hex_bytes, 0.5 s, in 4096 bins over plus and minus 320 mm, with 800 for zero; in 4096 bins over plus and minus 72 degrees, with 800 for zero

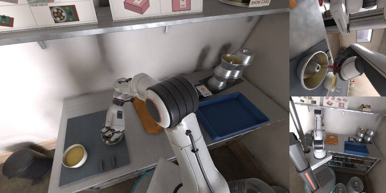R -215 656 261, -64 70 -30, 42 -1 -91, 7, tips 22 52 176, 34 82 177, 9 80 178, -14 61 79, -31 60 72. Base. Head 26 50. Camera 1645, 0 77 64, 100 0 0

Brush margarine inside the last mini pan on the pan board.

8BD896746800800800FFF800800800800800800800800800800800800800800800800800800800800
